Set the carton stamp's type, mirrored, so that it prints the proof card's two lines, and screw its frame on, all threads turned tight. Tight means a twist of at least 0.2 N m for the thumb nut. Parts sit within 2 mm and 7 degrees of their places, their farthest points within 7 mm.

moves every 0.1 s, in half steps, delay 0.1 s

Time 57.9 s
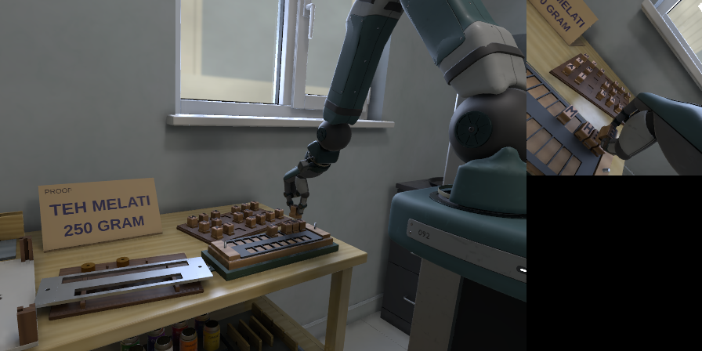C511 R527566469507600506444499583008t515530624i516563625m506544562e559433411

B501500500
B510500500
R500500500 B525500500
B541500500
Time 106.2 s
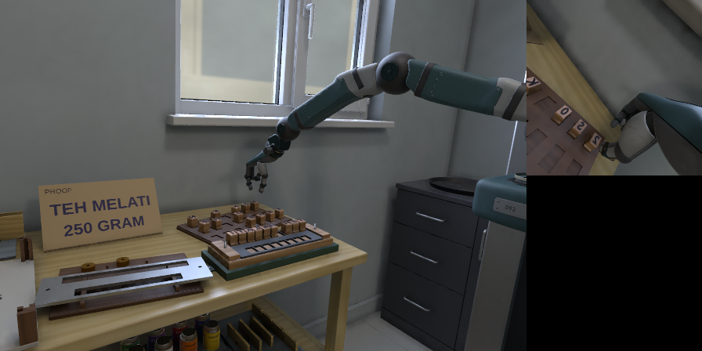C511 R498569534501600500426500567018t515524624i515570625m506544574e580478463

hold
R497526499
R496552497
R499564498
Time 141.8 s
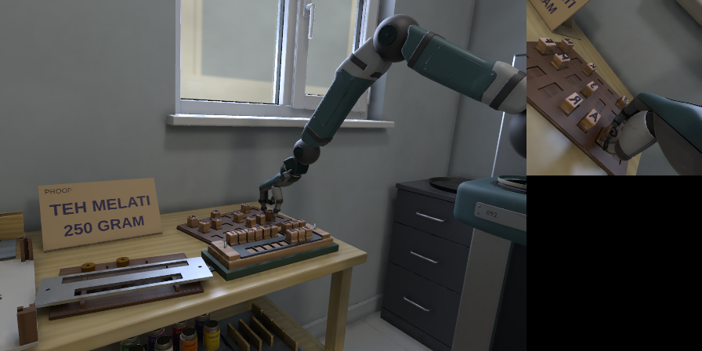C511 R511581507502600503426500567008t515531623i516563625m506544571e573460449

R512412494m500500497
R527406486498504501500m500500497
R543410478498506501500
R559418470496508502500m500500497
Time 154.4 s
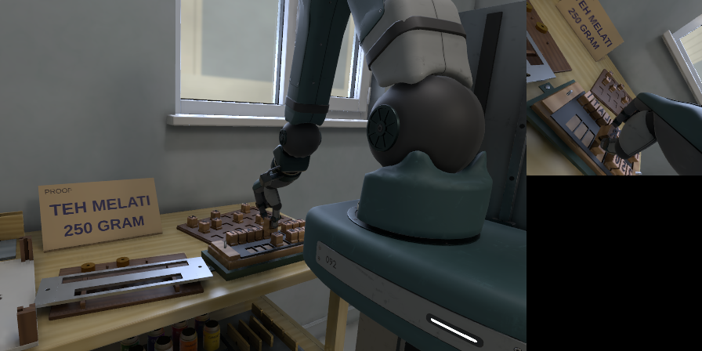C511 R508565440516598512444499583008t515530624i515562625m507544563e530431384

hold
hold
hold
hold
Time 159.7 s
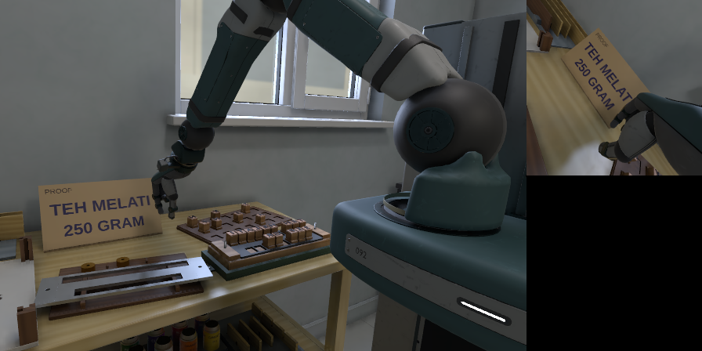C511 R445569459503600503426500567018t515523624i515570626m506544574e508451398

B434500500
R500500500500500500500 B430500500
B429500500
B430500500
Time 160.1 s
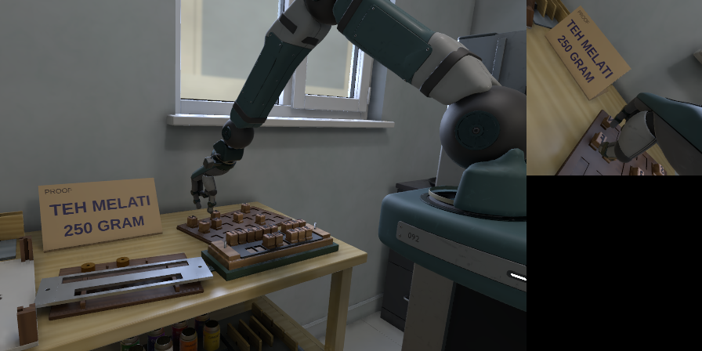C511 R468569475503600503426500567018t515523624i515570626m506544574e529451412

B432500500
B436500500
B442500500
B450500500
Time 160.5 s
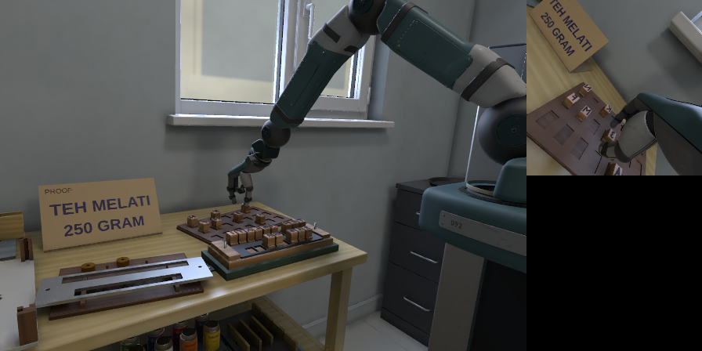C511 R490569490502600503426500567018t515523624i515570626m506544574e552451428

B460500500
B471500500
B483500500
hold
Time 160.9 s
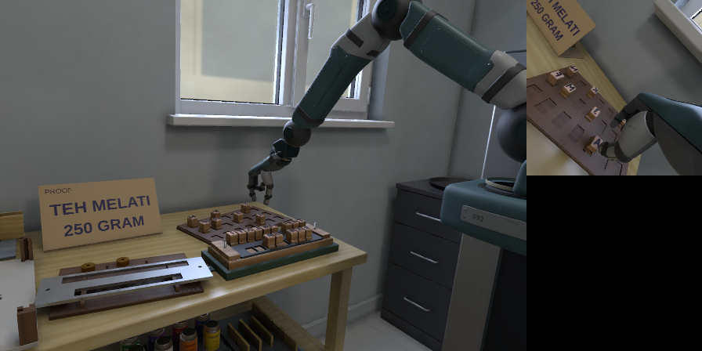C511 R503569499502600503426500567018t515523624i515570626m506544574e567451438

hold
hold
hold
hold
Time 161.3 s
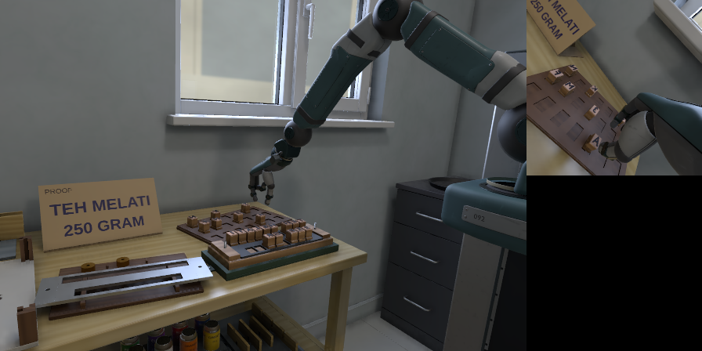C511 R503569499503600503426500567018t515523624i515570626m506544574e568451439

hold
R499526498
R499552498
R500564500
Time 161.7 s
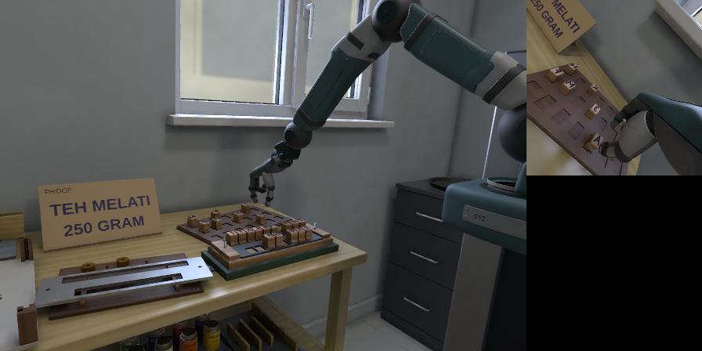C511 R503574499503600503426500567018t515523624i515570626m506544574e566454440

R501554502t500502500i500498500
R503536501t500501500i500499500
R500520500t500505500i500494500
R500510500t500505500
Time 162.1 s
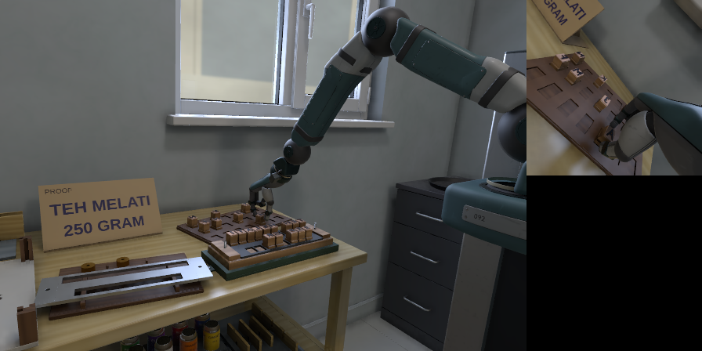C511 R503582499503600503426500567017t515525624i515569626m506544574e564459443

R500504500t500505500i500494500
R500502500t500505500i500496500
Rt500502499i500496499
Rt501506498i501493498m500500498
Rt501509497i502490497m500500497
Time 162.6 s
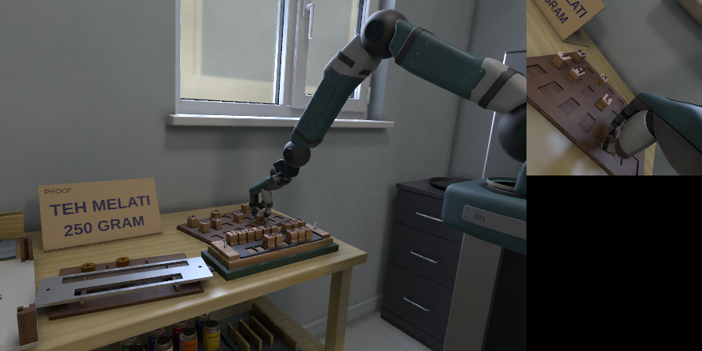C511 R503583499503600503426500567009t515529624i515563626m506544574e564460443

R500498500t501510497m500500497
R500492500t501510498i502490497m500500497
R500482500i501490497m500500497
R500456500m500500497
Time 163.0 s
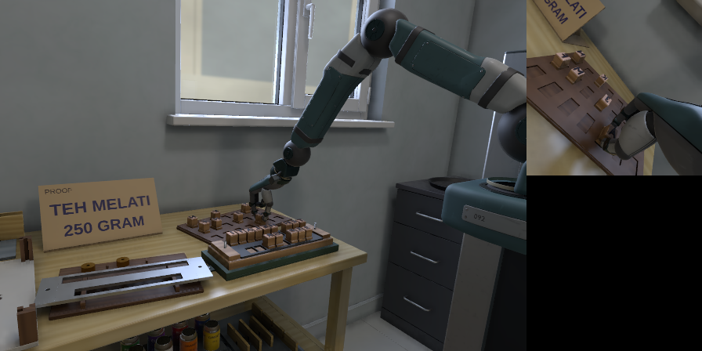C511 R503582499503600503426500567008t515530624i516562625m507544571e564460443

R504430498m500500497
R518412491500502500500
R537410481498504501500t501510497m500500497
R560422472498506501500
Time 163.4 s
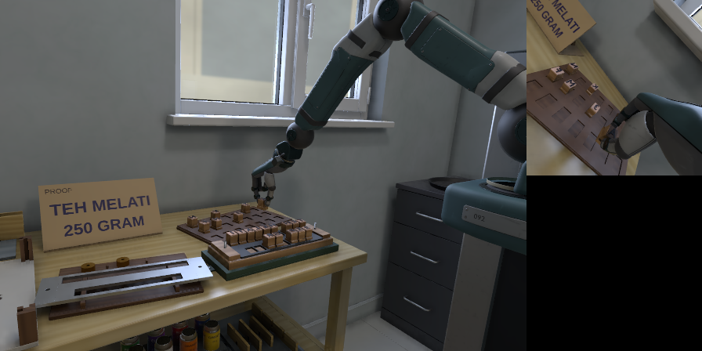C511 R506568498502600503427500568008t515530624i516562625m507544567e568451439

R576436463498508501500m500500497
R585444459498510501500
R586444458496512502500
R589444459496512502500m500501498
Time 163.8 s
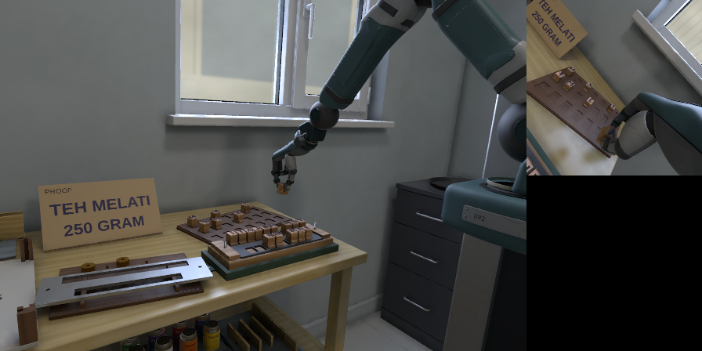C511 R520554490501600502431499572008t515530624i516562625m507544564e580437430

R587446460497512499500
R577454465497510499500
R562462473497508499500
R538478483497506499500
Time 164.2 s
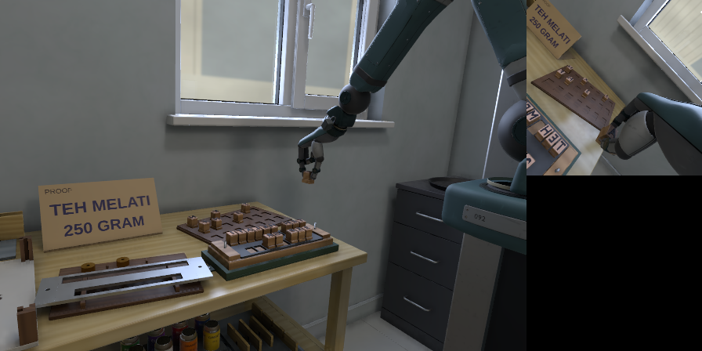C511 R537544482500600501437499577008t515530624i516562625m507545562e593426418

hold
hold
hold
hold
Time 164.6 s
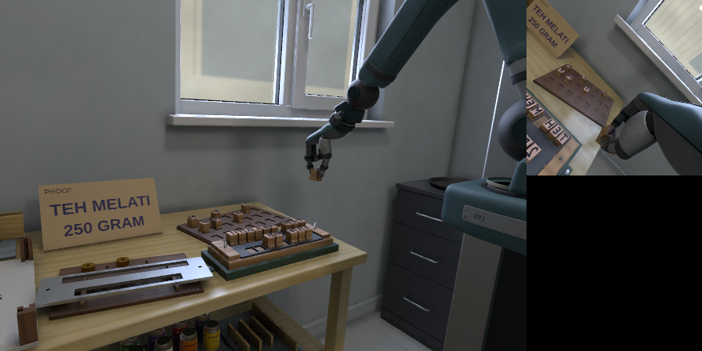C511 R540542481500600500438500578008t515530624i516562625m507545562e597424414

B501500500
B507500500
B518500500
B532500500
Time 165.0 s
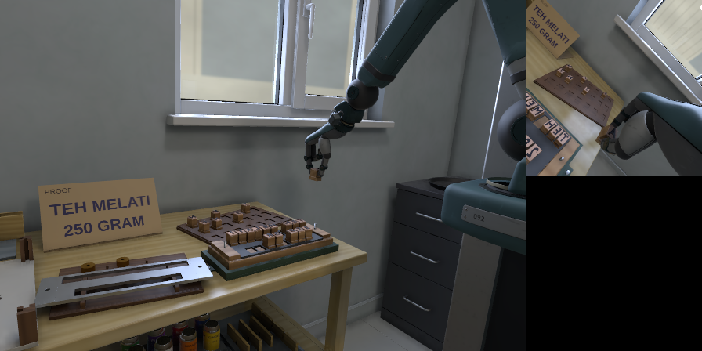C511 R538542479500600499438500578008t515530624i516562625m507545562e595424412

B545500500
B555500500
B562500500
B566500500
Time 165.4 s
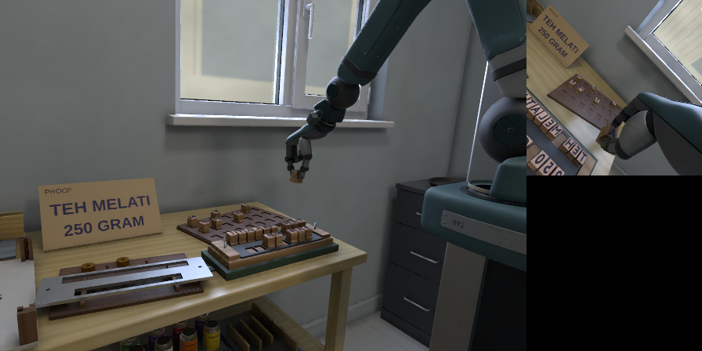C511 R523542469500600500438501578008t515530624i516562625m507545562e583424404

B567500500
B564500500
B559500500
B551500500
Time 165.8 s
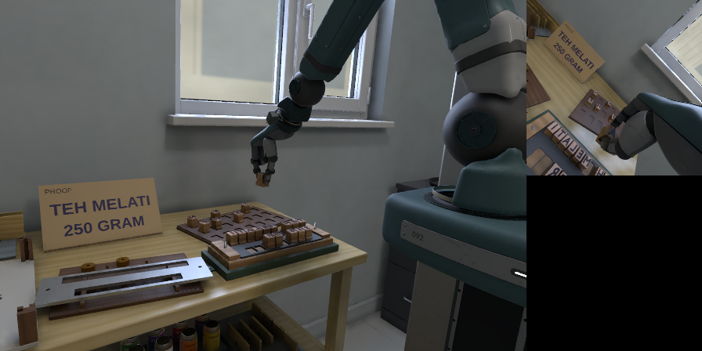C511 R501542454500600500438501578008t515530624i516562625m507545562e561424389

B540500500
B527500500
B513500500
hold
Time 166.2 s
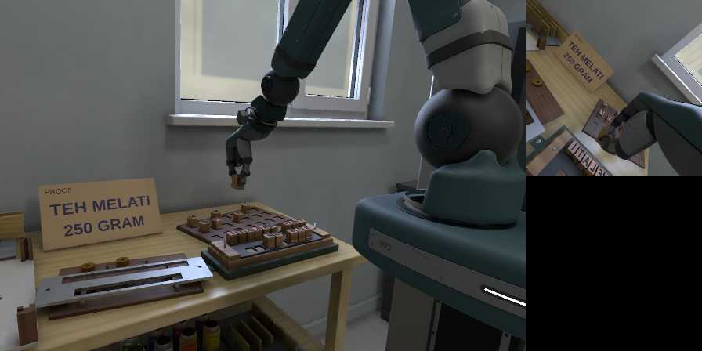C511 R488542445501600500438501578008t515530624i516562625m507545562e546424379

hold
hold
hold
hold
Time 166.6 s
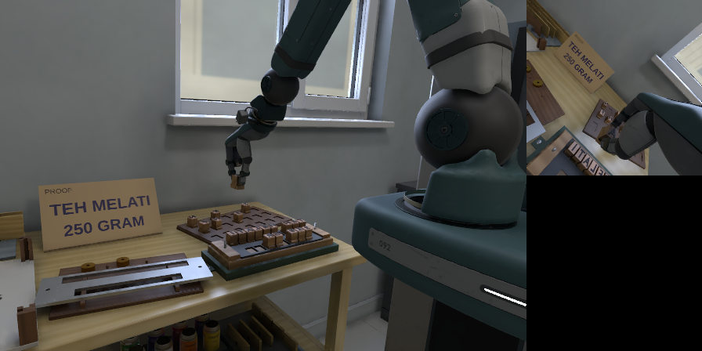C511 R488542446500600500438501578008t515530624i516562625m507545562e546424379

hold
R528502485500504500500
R555510472500506500500
R571528464500508500500
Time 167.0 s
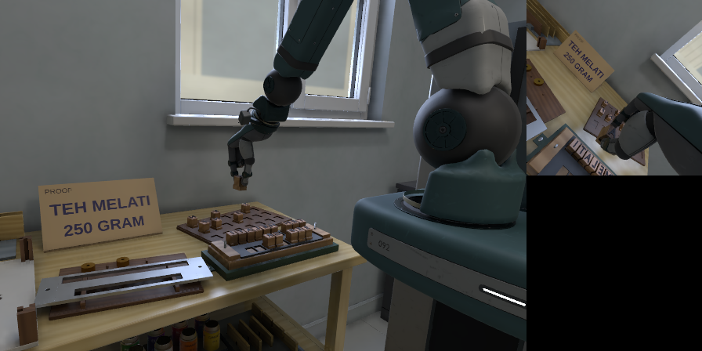C511 R492543444500600499439501579008t515530624i516562625m507545562e547424378

R566550466500508500500
R545574479500506500500
R526586489500504500500
R512584496
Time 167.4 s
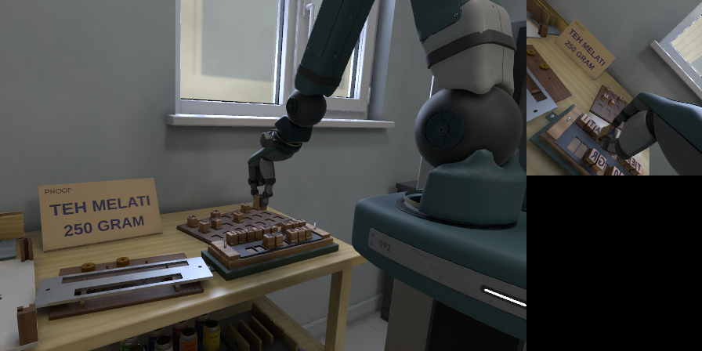C511 R503554438500600500443500582008t515530624i516562625m507545562e548424379

R504568498
R500540500
hold
hold
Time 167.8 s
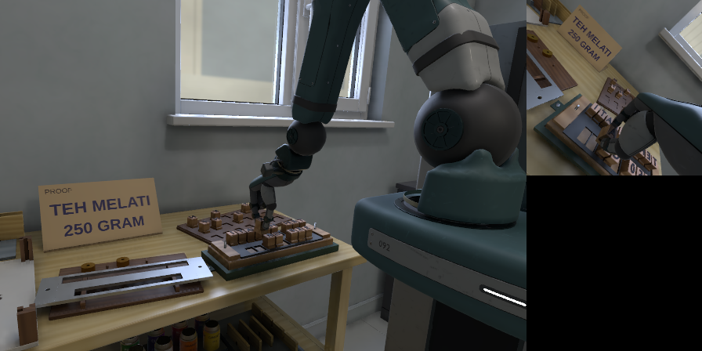C511 R504566438500600500444500583008t515530624i516562625m507545562e540430391

hold
hold
R503518501503500501500
R503536501504500503500
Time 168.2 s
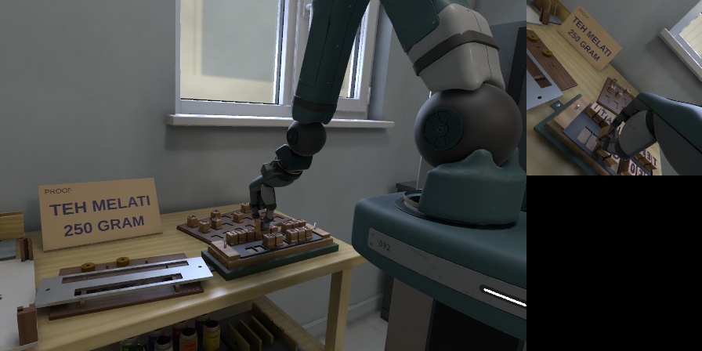C511 R504566438500600500444500583008t515530624i516562625m507545562e540430391

R502544499
R500536500
R500526500
R500518500
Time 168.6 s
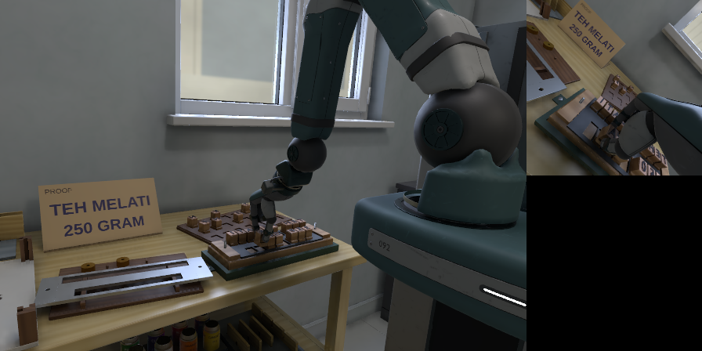C511 R504574438499600502444498583008t515530624i516562625m507545562e535435398

R500512500
R500508500
R500504500
hold
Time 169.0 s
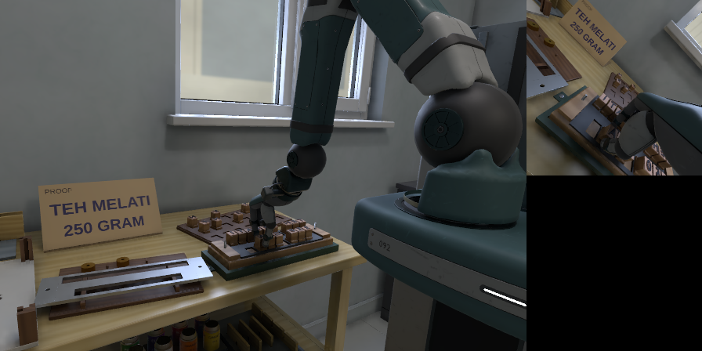C511 R504576438499600502444498583008t515530624i516562625m507545562e534437400

hold
R500500500t500507498i501492498
Rt500502499i500497499
Rt500499500i500501500
Rt500497500i500503500
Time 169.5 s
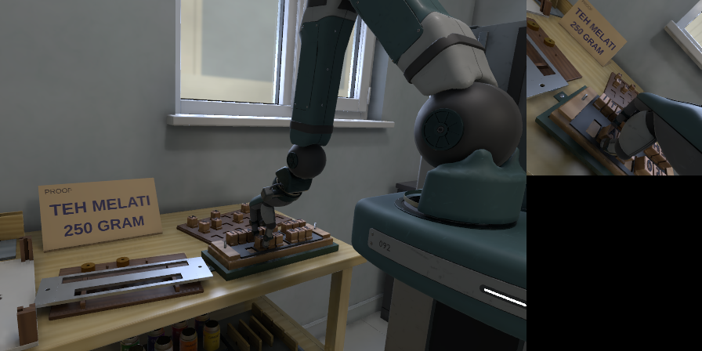C511 R504576438499600502444498583009t515530624i515562625m507545562e534438401

Rt500495500i500505500
Rt500494500i500507500m500499505
Rt500497500i500505500m500499506
Rm500500506
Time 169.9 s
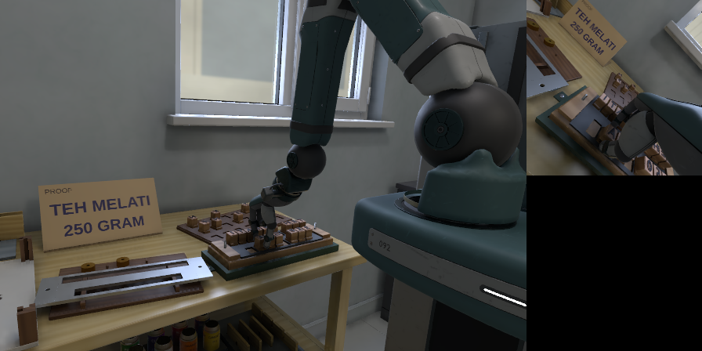C511 R504576438499600502444498583018t515524624i515569625m507544565e534438401

R500494500m499500506
R500470500m499500505
R499440503m500500502
R494418510m500500502
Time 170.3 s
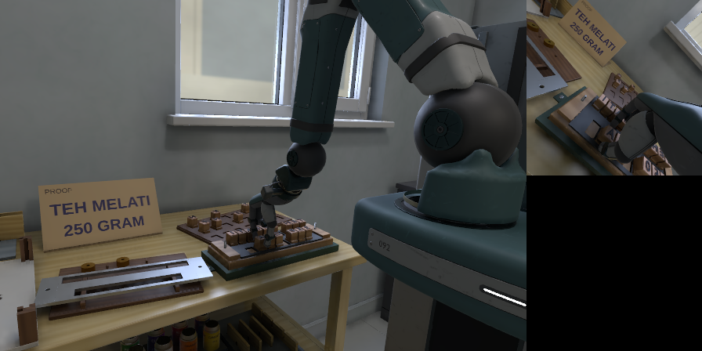C511 R504574438499600502444498583018t515524624i515571625m506544572e535436399

R484414522m500500502
R463436550
R443466577500498500500
R432492591
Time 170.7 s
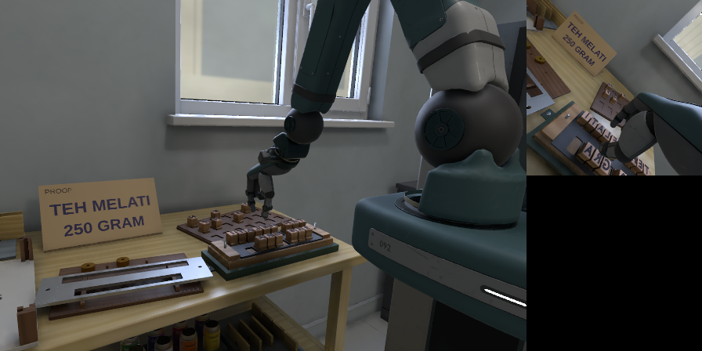C511 R500558443499600502444498583018t515524624i515571625m506544574e542428388

R428504593501496497500
R431514589503492496500
R431522589506488495500
R432534587509482491500
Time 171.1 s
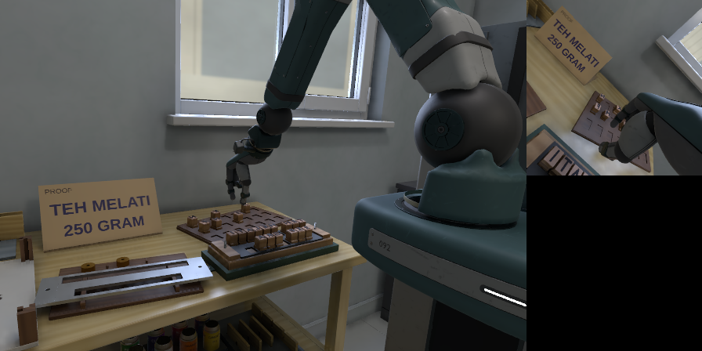C511 R485559464501600502440499580018t515524624i515571625m506544574e533437400

R436542582512476487500
R444546571512476487500
R453540558510480488500
R472524532506488495500
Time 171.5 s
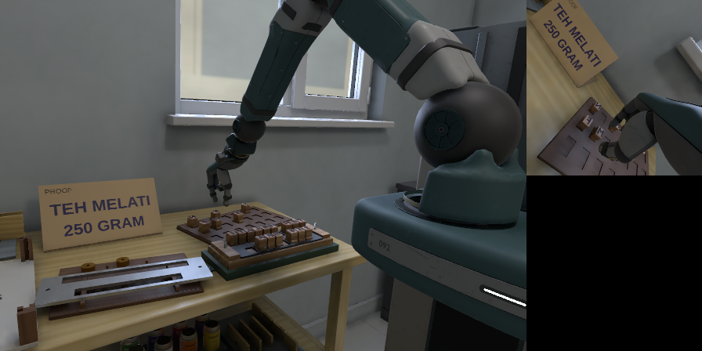C511 R474566478508599508430500571018t515524624i515571625m506544574e527447408

hold
R500502500
hold
R500506500
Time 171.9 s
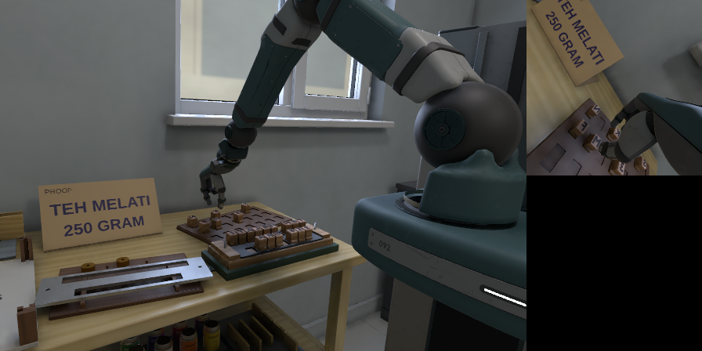C511 R471569483510599511426500568018t515524624i515571625m506544574e524452411

R503526501502498499500
R505550502
R505560506
R505554506i500499500
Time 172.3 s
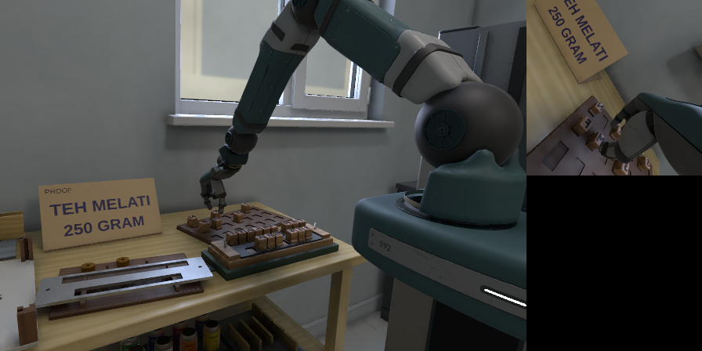C511 R471574483511599512426500567018t515524624i515571625m506544574e523455413

R505536504500500500500t500504499i500495499m500500499
R504522503t500504500i500495500m500500501
R501510502
R501506502500500500500t500502501i500497501m500500501
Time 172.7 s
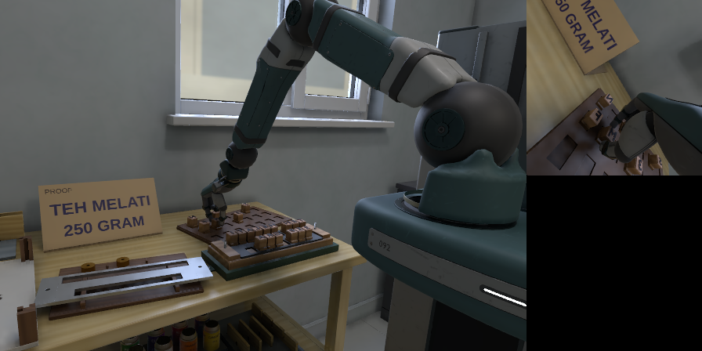C511 R472582484511599512426500567014t515526624i516567625m506544573e521461416

Rt500503500i500495500
Rt500503500
Rt500501500i500498499
Rt500504499i500495498m500500499
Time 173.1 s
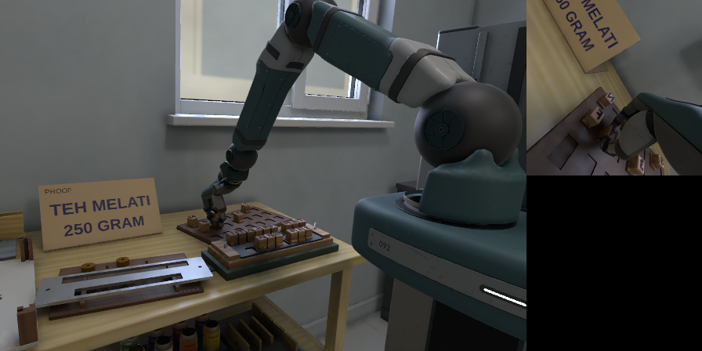C511 R472583484511599512426500567010t515529624i516563626m506544574e521461417

R502498499t501508498i501491498m500500497
R502492499t501511497i501490497
R500482500m500500497
R499456498i502490497m500500497
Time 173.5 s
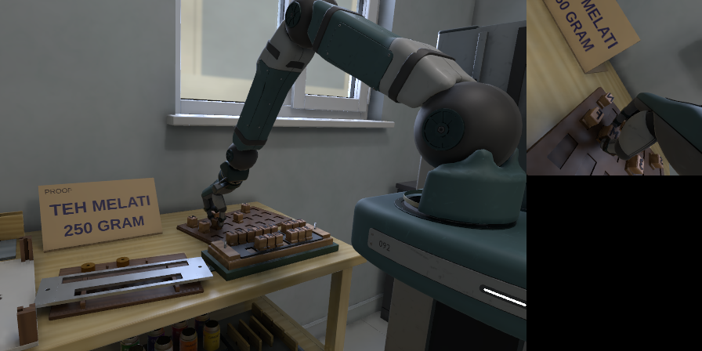C511 R472582484511599512426500567008t515530624i515562625m506544572e522460416

R503432496m500500497
R523422484500502500500m500500497
R546432467498504501500m500500497
R567458450498508501500
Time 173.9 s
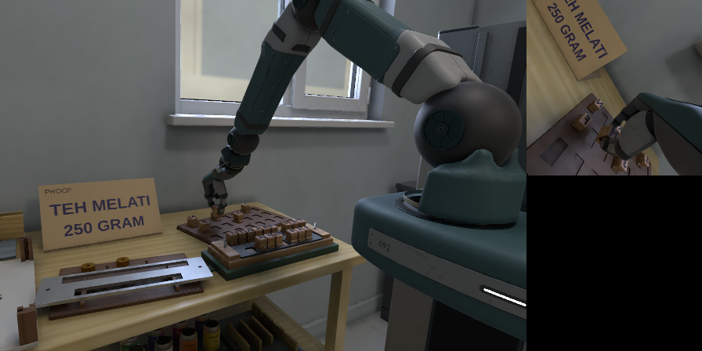C511 R475569482511599512427500568008t515530624i516562625m506544568e527449410

R580484441498510501500m500500497
R587498437498510501500
R589500437498512501500m500500497
R591500436498512501500
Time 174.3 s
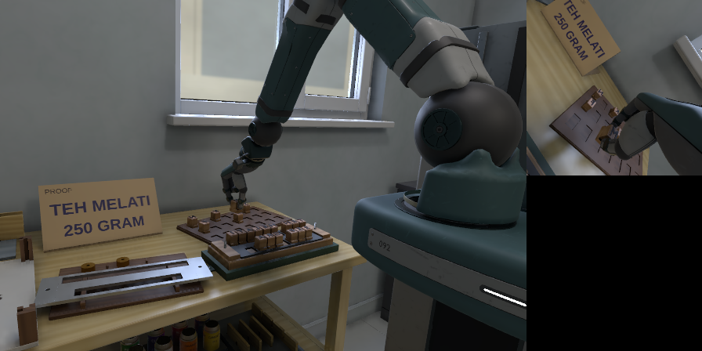C511 R488565471511599511430499572008t515530624i516562625m506544565e533441405

R591502436498512501500
R591502436498514501500m500501499
R587500437498514501500
R579500444498514501500
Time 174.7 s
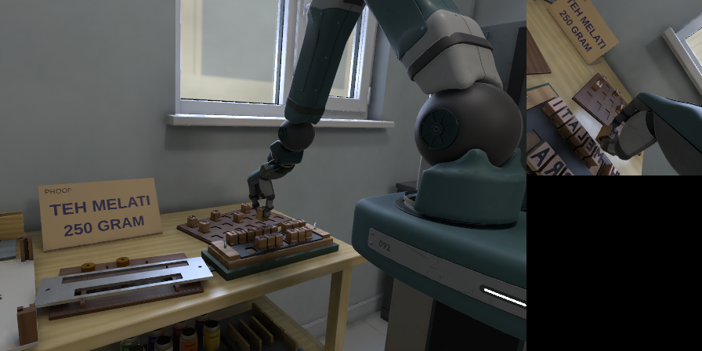C511 R508566456510599509438499579008t515530624i516562625m506545563e542433397

R565500456498512501500
R539500475
hold
hold
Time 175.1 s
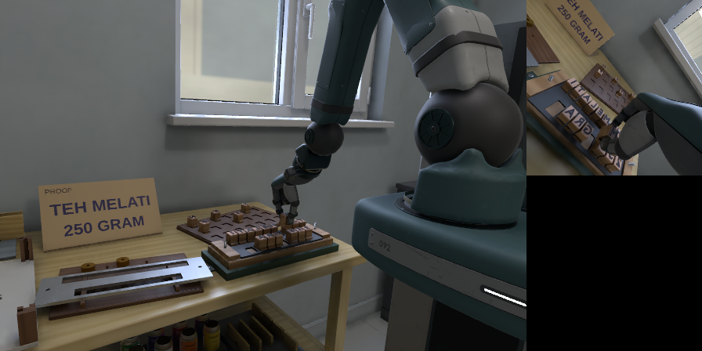C511 R519565448510599508444499583009t515530624i516562625m506545563e546430395

hold
hold
B501500500
B509500500
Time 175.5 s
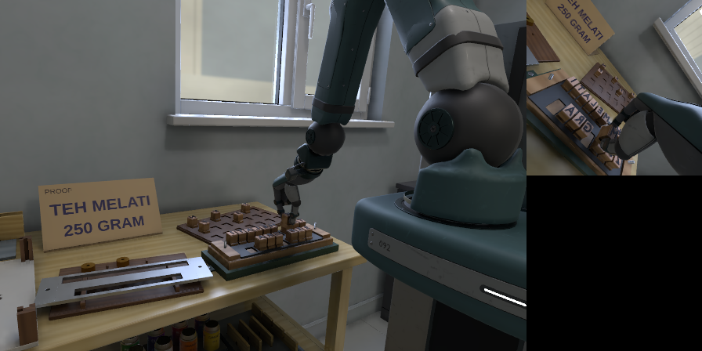C511 R519565448510599508444499583009t515530624i516562625m506545563e546430395

B524500500
B540500500
B549500500
B549500501
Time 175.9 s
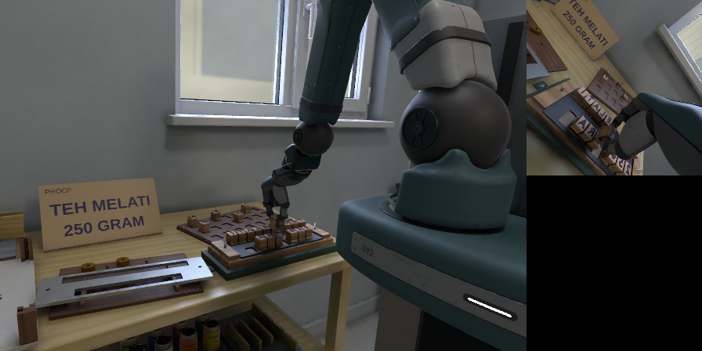C511 R508566440510599508444499583009t515530624i516562625m506545563e534430387

B540500501
B524500500
hold
hold
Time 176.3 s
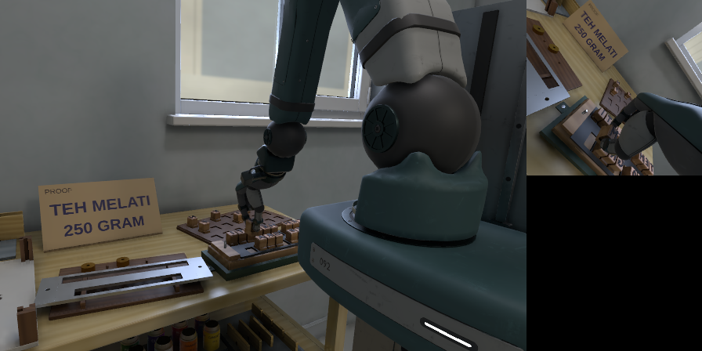C511 R498566434510599508444499583009t515530624i516562625m506545563e525430381

hold
hold
hold
hold
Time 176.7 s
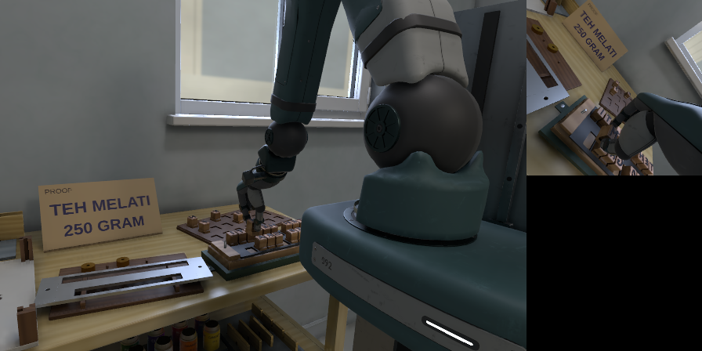C511 R499566434510599508444499583009t515530624i516562625m506545563e525430381

R502518499501502502500
R502536499
R500544500501502502500
R501538502
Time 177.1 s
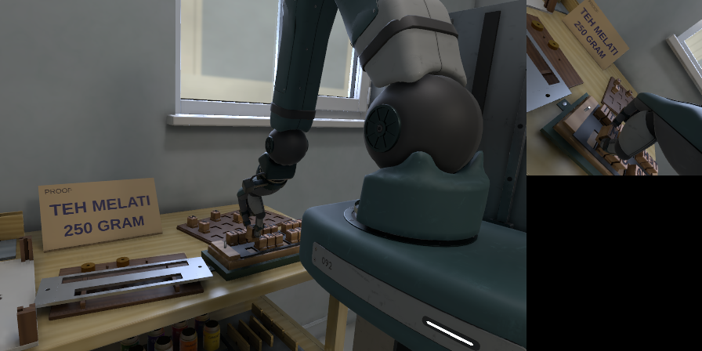C511 R499571434509599508444498583009t515530624i516562625m506545563e523434386

R500528500
R500520500
R500512500
R500508500
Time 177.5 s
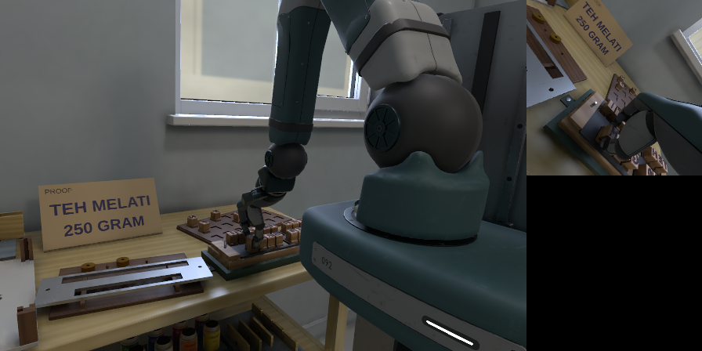C511 R499576434509599508445498583009t515530624i516562625m506545563e521437390

hold
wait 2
Rt500505499i500495499
Rt501500500i500499500
Rt500498500i500502500
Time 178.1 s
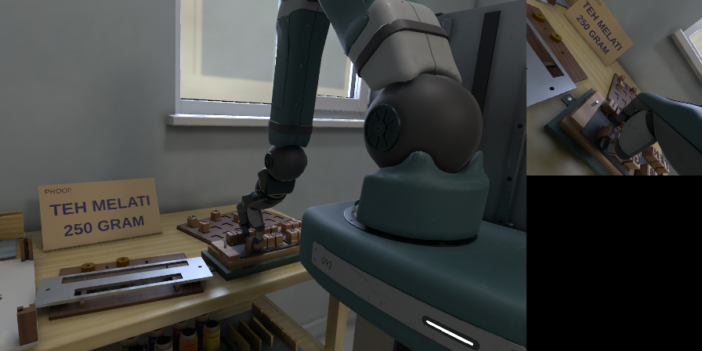C511 R499576434509599509445498583009t515530624i516562625m506545563e521438391

Rt500496500i500504500
Rt500495500i500506500m500500502
Rt500496500i500506500m500501504
Rm500500506
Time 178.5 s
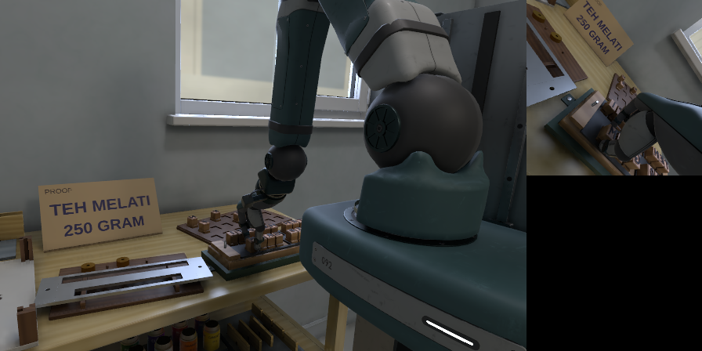C511 R499576434509599509445498583016t515525624i516567626m506545564e521438391

Rm500500506
R497486499m500499505
R495458498498500501500m500499504
R474450489497500504500t500488500i500512500m500500502
